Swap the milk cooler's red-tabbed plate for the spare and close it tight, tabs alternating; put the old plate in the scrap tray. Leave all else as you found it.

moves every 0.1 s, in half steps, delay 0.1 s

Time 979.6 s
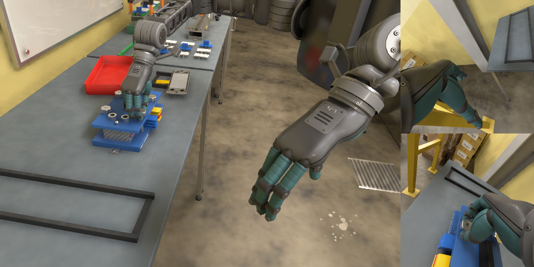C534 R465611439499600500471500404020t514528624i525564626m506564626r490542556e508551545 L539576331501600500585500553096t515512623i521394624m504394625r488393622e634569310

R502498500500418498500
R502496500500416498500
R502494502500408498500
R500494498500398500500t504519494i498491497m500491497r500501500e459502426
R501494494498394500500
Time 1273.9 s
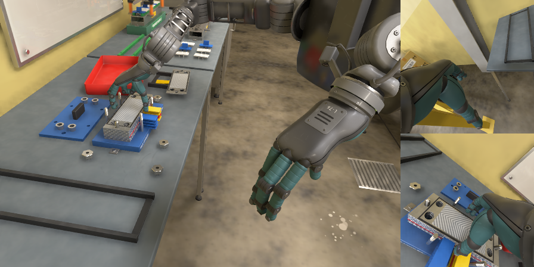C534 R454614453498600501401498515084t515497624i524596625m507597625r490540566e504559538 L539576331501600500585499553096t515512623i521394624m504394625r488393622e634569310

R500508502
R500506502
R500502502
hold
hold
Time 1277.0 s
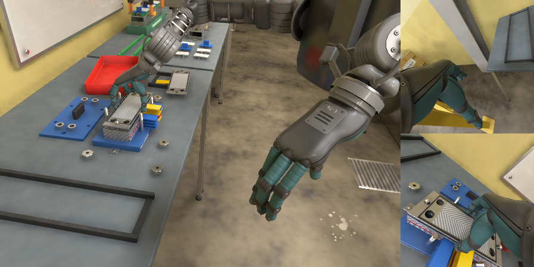C534 R454614454498600501401498516070t515505624i523590625m506590625r490542556e504559538 L539576331501600500585499553096t515512623i521394624m504394625r488393622e634569310

R498486498
R498482498
R498480498
R500478500
R500478500
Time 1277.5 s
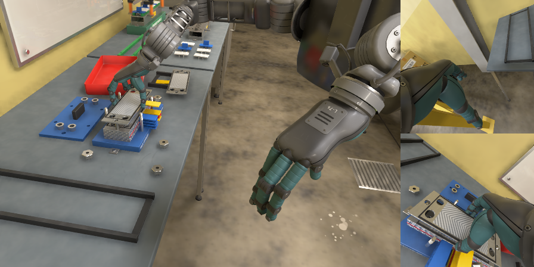C534 R453610453498600501401498516070t515504624i523590625m506590625r490542556e503558538 L539576331501600500585499552096t515512623i521394624m504394625r488393622e634569310

R500484500
hold
hold
hold
R495494472
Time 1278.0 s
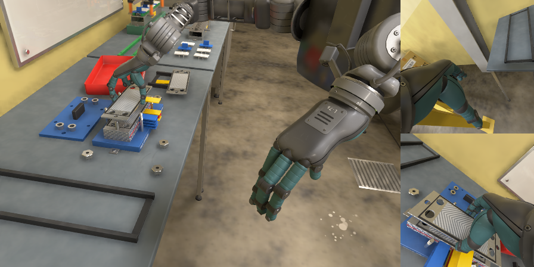C534 R453608454498600501401498516070t515504624i523590625m506590625r490542556e503557538 L539576331501600500585499553096t515512623i521394624m504394625r488393622e634569310

R489488443
R484488413e458504418
R482496397
R483498391
R483500389
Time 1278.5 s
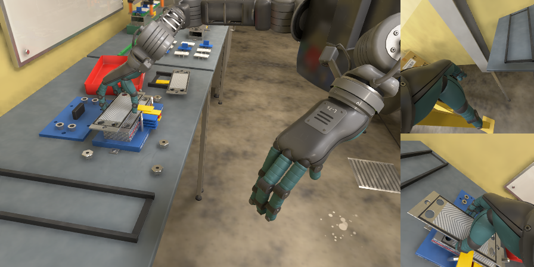C534 R450606434499600501401499516070t515504624i523590625m506590625r490542556e496559523 L539576331501600500585499553096t515512623i521394624m504394625r488393622e633569310

R481500390
R481500391
R481498391e493496390
R483498391e501494387
R483498389e511496386
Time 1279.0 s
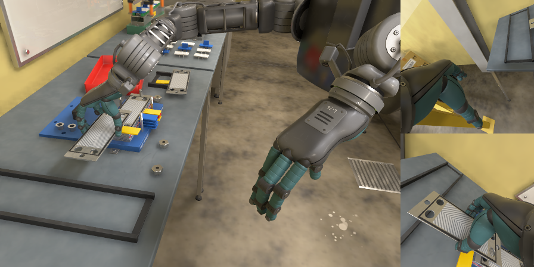C534 R445606405499600501401499516070t515504624i523590625m506590625r490542556e491560494 L539576331501600500585499553096t515512623i521394624m504394625r488393622e633569310

R481500390e520496385
R481506391e530496382
R482518397e540496378
R483540411
R486560429498500502500
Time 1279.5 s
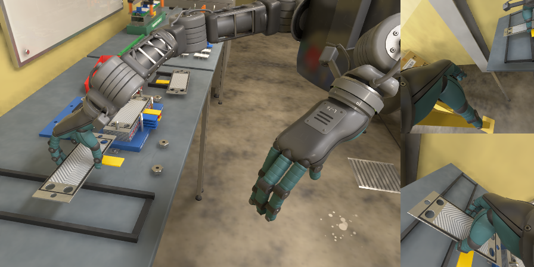C534 R441609377500600501401500516070t515504624i523590625m506590625r490542556e497559462 L539576331501600500585499553096t515512623i521394624m504394625r488393622e633569310

R491570457
R496564480
R496548497
R498530500
R500514498
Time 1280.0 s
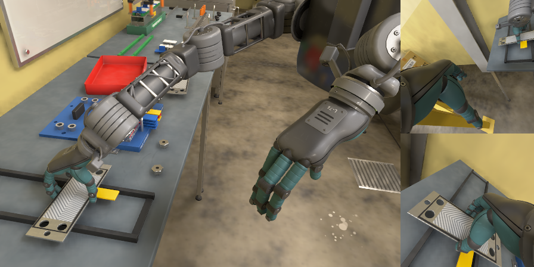C534 R440624369499600501401499516070t515504624i523590625m506590625r490542556e508565445 L539576331501600500585499552096t515512623i521394624m504394625r488393622e633569310

hold
R498500500
R498500502
Rt500519499i499490500m501491499r500501500
R500500500t500506500i500497500m500497500
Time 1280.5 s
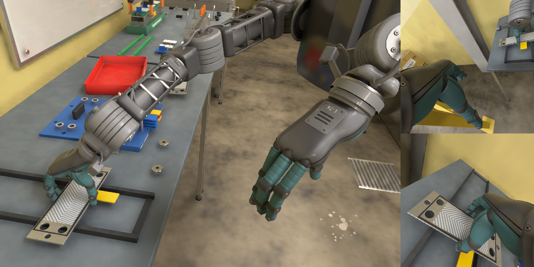C534 R439626369499600501401499516070t515504624i523590625m506590625r490542556e508566445 L539576331501600500585499552096t515512623i521394624m504394625r488393622e633569310

R500500498t500499500i500501500m500501500r500499500
Rt500497500i500503500m499503500r500499500
Rt500496500i500505500m500505500
Rt500494500i500506500m500506500r500499504
Rt500496500i500503500m500503500r500499506
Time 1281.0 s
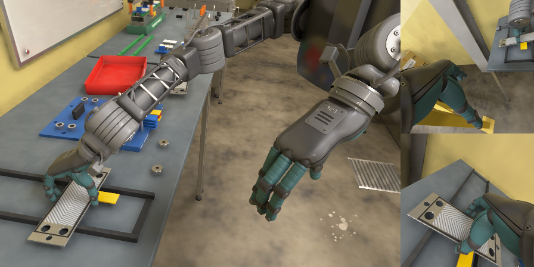C534 R439626368499600501401499516079t515500624i523594625m506594626r490542556e509566444 L539576331501600500585499553096t515512623i521394624m504394625r488393622e633569310

Rm500501500r500500507
Rr500499506
hold
R500498498r500499503
hold
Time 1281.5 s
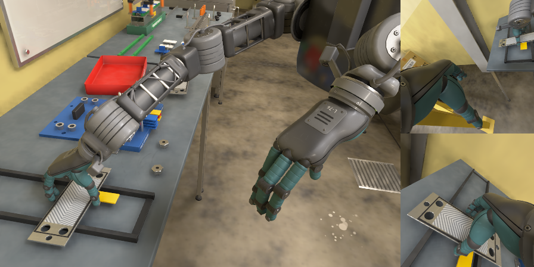C534 R439626368499600501401499516084t515497624i523596625m506596626r490540565e509566444 L539576331501600500585499553096t515512623i521394624m504394625r488393622e633569310

hold
hold
R500470504
R501438508
R501418526
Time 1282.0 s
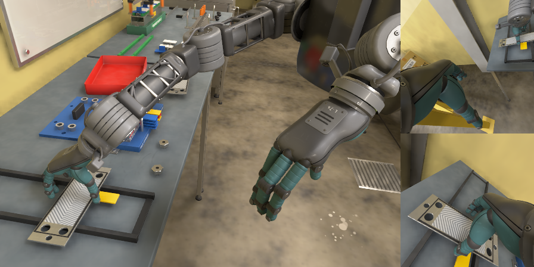C534 R440621369499600501401499516084t515497624i523596625m506596626r490540566e508565445 L539576331501600500585499553096t515512623i521394624m504394625r488393622e633569310

R508420549e445466579
R513436577e442476606
R518460597e449492617
R519482607e460504624
R519496609e472506620
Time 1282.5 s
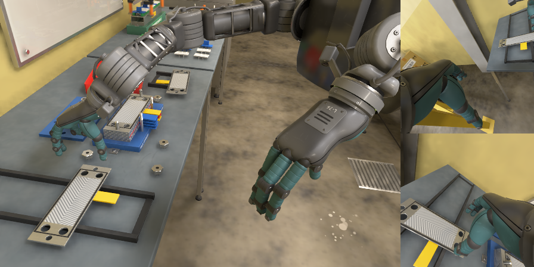C534 R442604386498600500401498516084t515497624i523596625m506596626r490540566e495559467 L539576331501600500585499552096t515512623i521394624m504394625r488393622e634569310

R519502609502498498500e482504617
R519502609e492504616
R519504610e499504611
R519502610e507498612
R519502609e515496609
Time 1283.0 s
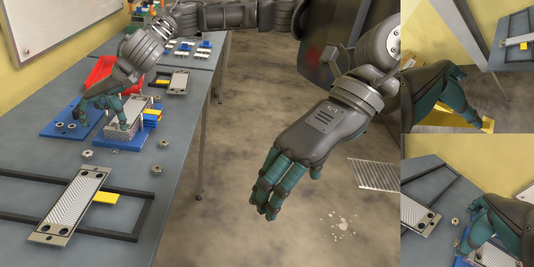C534 R447604415498600500401498515084t515497624i523596625m506596626r490540566e491560498 L539576331500600500585499552096t515512623i521394624m504394625r488393622e634569310

R519500607e523494606
R519502607e528488601
R519502605
R516500597
R514498581
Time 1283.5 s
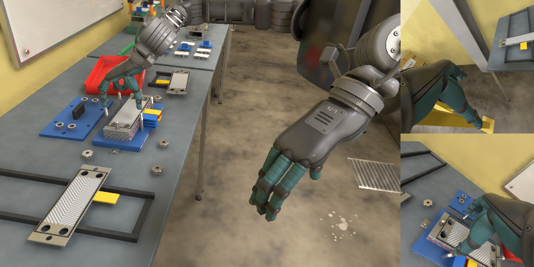C534 R452604443498600500401498515084t515497624i523596625m506596626r490540566e497558527 L539576331500600500585499552096t515512623i521394624m504394625r488393622e634569310

R511504555
R506506532
R502504514
hold
hold
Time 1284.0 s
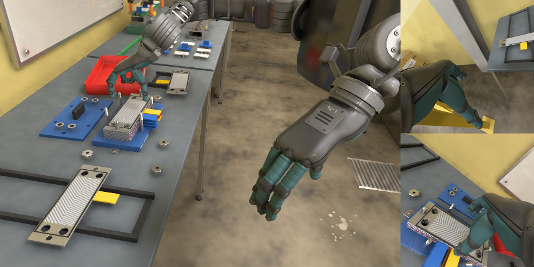C534 R454605454498600501401498515084t515497624i523596625m506596626r490540566e504556539 L539576331501600500585499553096t515512623i521394624m504394625r488393622e634569310

R500522500
R500542500
R500550500
R500542500
R500532500
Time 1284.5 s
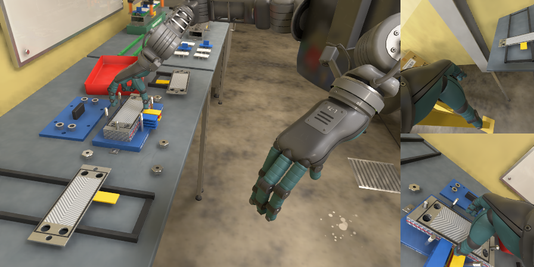C534 R454613454498600501401498515084t515497624i523596625m506596626r490540566e504558539 L539576331501600500585499553096t515512623i521394624m504394625r488393622e633569310

R500518500
R500510498
R500506498
R500508498t501501500
hold
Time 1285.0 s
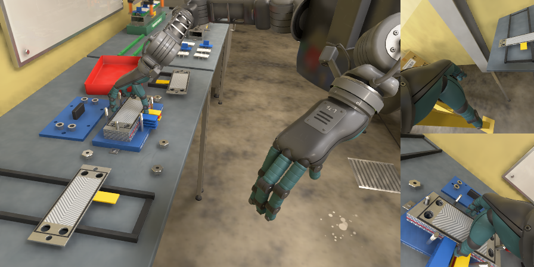C534 R453617454498600501401498515086t514496624i523596625m506596626r490540566e504559538 L539576331501600500585499552096t515512623i521394624m504394625r488393622e633569310

Rt502503501
Rt502508501i500495500m500496500
Rt501507501
Ri500495500m500495500
Ri500495500m500495500
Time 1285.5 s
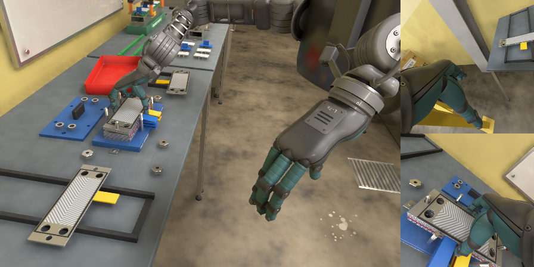C534 R454617454499600501401499515081t514497624i523592625m506593626r490540566e504560538 L539576331501600500585499553096t515512623i521394624m504394625r488393622e633569310

Ri501500500m501495500
Ri500501500m501500500
Rt501506500
hold
Rt501507501
Rt502508501
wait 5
Ri500497500m500498500
Rt502516501i500493500m499493499r500501498
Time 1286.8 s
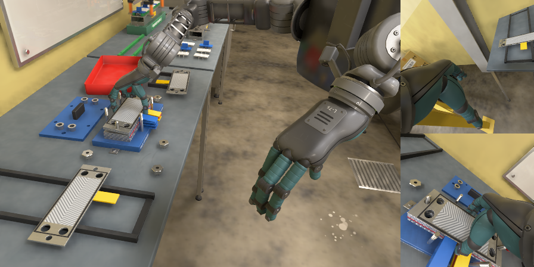C534 R454617454499600501401499515078t514499624i523592625m507592626r490540566e504560538 L539576331501600500585499553096t515512623i521394624m504394625r488393622e633569310

Rt502526500i500489501m499489499r500500497
Rt502528500i499489501m500489499
Rt503526499i499488500m500488499r500500497
Rr500500497
hold
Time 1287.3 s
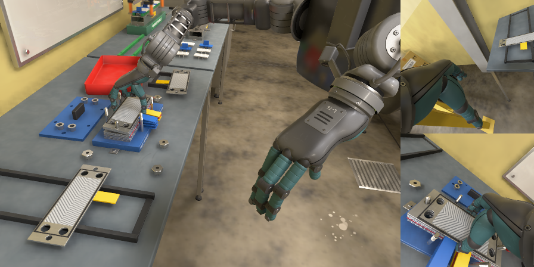C534 R453617454499600501401499515070t514503625i523588626m506588625r490540562e504559538 L539576331501600500585499552096t515512623i521394624m504394625r488393622e633569310

Rr500500497
Rt502519499i500492500m500492499
R504504500t501506500i500497500m500497500r500501500
R504500502t500499500i500501500m500501500r500500502
R502496500t500497500i500503500m500503500
R502492500t500495500i500504500m500505500
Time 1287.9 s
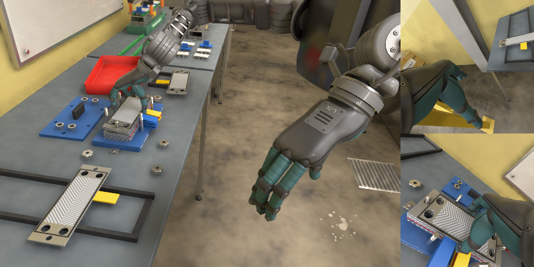C534 R454617454499600501401499515073t514502624i524590626m506590626r490540561e504559538 L539576331501600500585499553096t515512623i521394624m504394625r488393622e633569310

R502490498t501494500i500506500m500507500r500500503
R500494496t501497500r500500504
R498500496m500502500
R500504498r500500502
R500508502r500500501
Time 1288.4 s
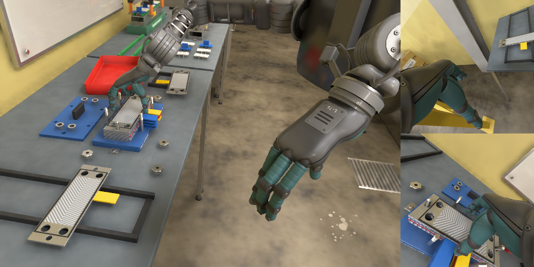C534 R453615453498600501401498515085t514497624i524596626m507597626r490540565e503559538 L539576331501600500585499553096t515512623i521394624m504394625r488393622e633569310

R500508502r500500501
R500510502t501501500
R500508498
Rt502500501
hold
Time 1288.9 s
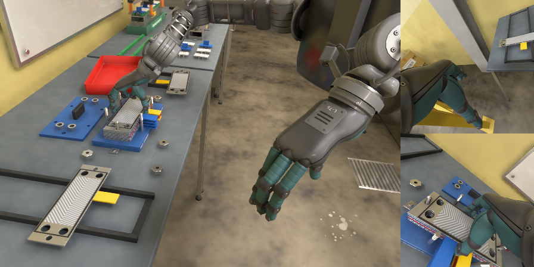C534 R454617453498600501401498515084t514497624i524596626m507596626r490540566e503560538 L539576331501600500585499552096t515512623i521394624m504394625r488393622e633569310

hold
Rt503501500
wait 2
Rt504501500
hold
Rt503505500i500496500m500496500
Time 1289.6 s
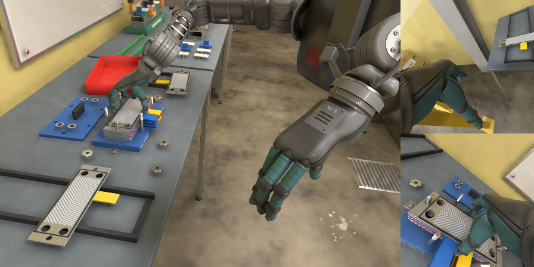C534 R454617453498600501401498515084t514497624i524596626m507596626r490540566e503560538 L539576331501600500585499553096t515512623i521394624m504394625r488393622e633569310

Rt501505500
Rt501505500i500496500m500495500
Rt501505500i500496500m500495500
Rt501506500i500496500m500495500
Ri500501500m500501500
Ri500499500m500498500
Rt502514500i500494500m500494499r500500498
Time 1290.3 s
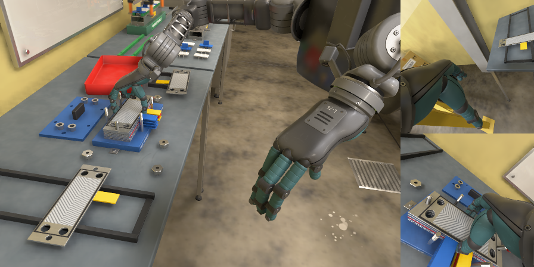C534 R454617453498600501401498515074t513502624i524591625m506591626r490540566e503560538 L539576331501600500585499553096t515512623i521394624m504394625r488393622e633569310

Rt503522500i499488501m500488499r500500497
Rt503525499i499488500m500487498
Rt503526498i499487500m499486498r500500497
Rr500500497
hold
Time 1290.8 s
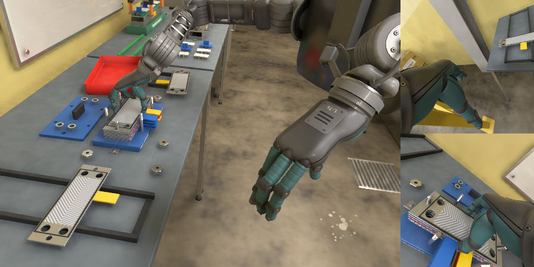C534 R454617453498600501401498515070t513504624i524590626m506590625r490540562e503560538 L539576331501600500585499552096t515512623i521394624m504394625r488393622e633569310

Rr500500497
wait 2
R500498500r500501498
R500494502500498500500
R500488502
R500486502r500501499
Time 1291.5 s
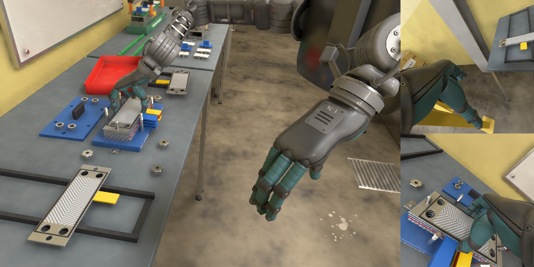C534 R454617453498600501401498514070t514504624i524590626m506590625r490541557e504560538 L539576331501600500585499553096t515512623i521394624m504394625r488393622e633569310

hold
hold
Rt501525498m500487499r500501499
hold
R498498500
R498492500
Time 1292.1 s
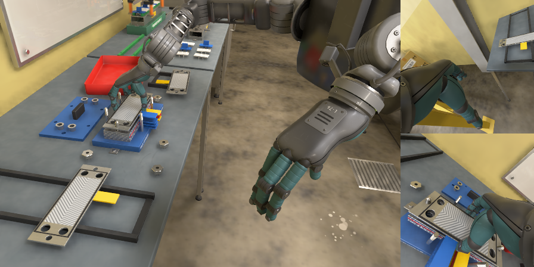C534 R454615454498600501401498514070t514504624i524590626m506590625r490543556e504559538 L539576331501600500585499553096t515512623i521394624m504394625r488393622e633569310

R500484500500498500500
R500482500
R500484500
R498490500
R498494500
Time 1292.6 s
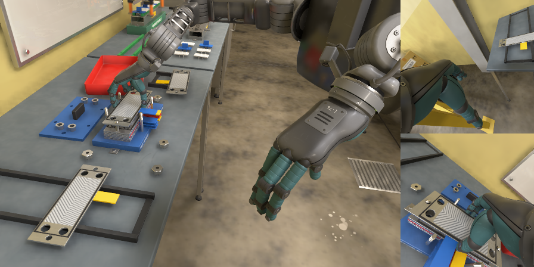C534 R454612454498600501401498513070t514504624i524590626m506590625r490543556e504558539 L539576331501600500585499552096t515512623i521394624m504394625r488393622e633569310

hold
hold
R500492500
R502486500
R502482500
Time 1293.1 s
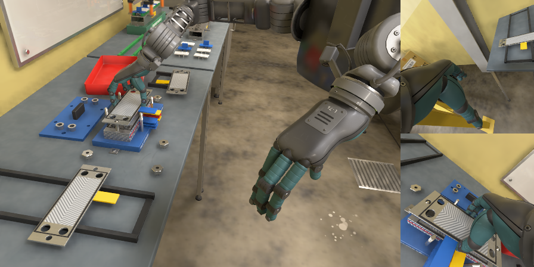C534 R454611454498600501401498513070t514504624i524590626m506590625r490543556e504558539 L539576331501600500585499553096t515512623i521394624m504394625r488393622e633569310

R500482500
R500488500
hold
hold
R495494472e483494472
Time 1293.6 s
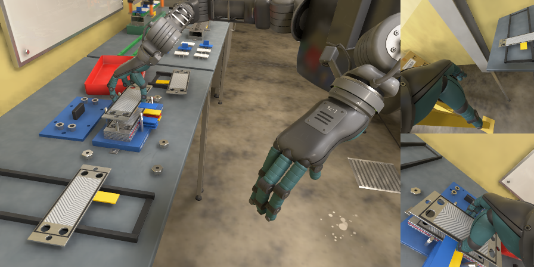C534 R454608454498600501401498513070t514504624i524590626m506590625r490543556e504557539 L539576331501600500585499553096t515512623i521394624m504394625r488393622e633569310

R489488441e467498445
R483488411
R481496395
R483498389
R481500390
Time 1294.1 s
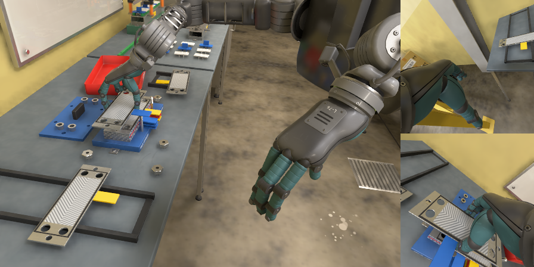C534 R451606437499600501401499513070t514504624i524590626m506590625r490543556e496559524 L539576331501600500585499553096t515512623i521394624m504394625r488393622e633569310

R481500390
R481498390e485502389
R481498388e492496386
R481498388e500494383
R481500390
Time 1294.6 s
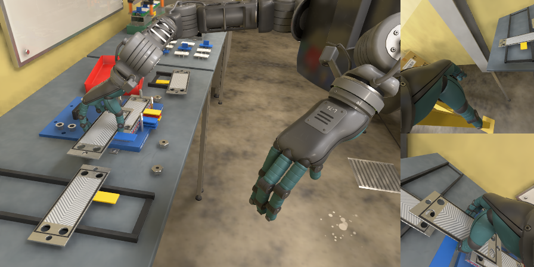C534 R446606407499600501401499513070t514504624i524590626m506590625r490543556e491560494 L539576331501600500585499553096t515512623i521394624m504394625r488393622e634569310

R481498390
R481504390t500525498
R481514391
R483534409
R485552427
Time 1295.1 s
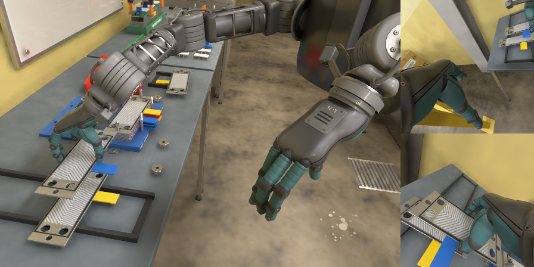C534 R441608378500600501401500513070t513504624i524590626m506590626r490543556e497560461 L539576331501600500585499553096t515512623i521394624m504394625r488393622e633569310

R488564453
R495564474
R495552491
R496534498
R498518500
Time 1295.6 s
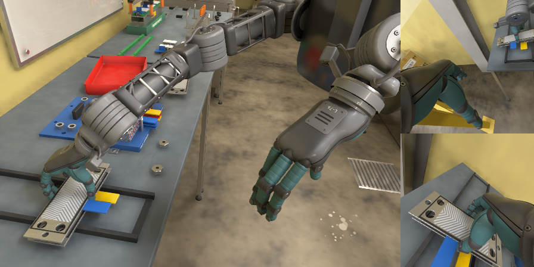C534 R439622366500600501401500513070t513504624i524590626m506590626r490543556e510564442 L539576331501600500585499553096t515512623i521394624m504394625r488393622e633569310

hold
hold
hold
Rt501515500i500492500m500492499
Rt500503500i500499500m500499500
Rt500498500i500502500m500502500
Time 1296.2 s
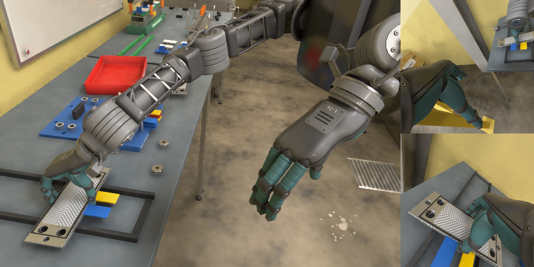C534 R439625366499600501401499513071t513504624i524590625m506590626r490543556e511565441 L539576331501600500585499553096t515512623i521394624m504394625r488393622e633569310

Rt500497500i500504500m500504500
Rt500493500i500507500m500507500r500499502
Rt502493500i500506500r500499505
Rt502496500i500502500m500502500r500499505
Rt502500500r500499505
